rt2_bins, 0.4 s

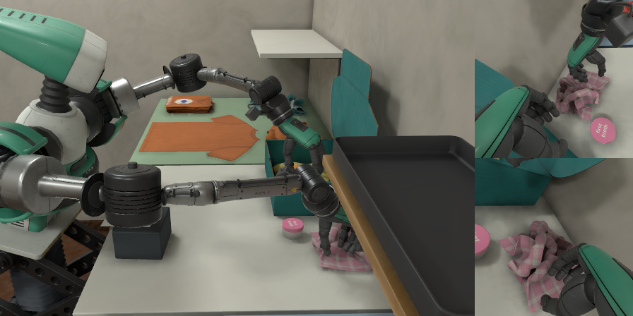R 744 -90 845, -1 1 -100, 78 63 0, 31, tips 15 25 124, 21 70 126, 4 71 125, -12 71 122, -27 74 109. L 671 62 953, 5 1 -100, -91 41 -4, 36, tips 14 -21 124, 21 -72 125, 4 -72 125, -12 -73 121, -28 -74 109. Base. Camera 609 -935 1418, -9 91 -40, 100 10 0

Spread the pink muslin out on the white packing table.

0 128 125 112 128 128 81 167 128 128 128 128 128 128 128 128 128 128 128 128 128 128 128 128 128 128 128 128 128 159 128 128 128 128 128 128 128 128 128 128 128 128 128 128 128 128 128 128
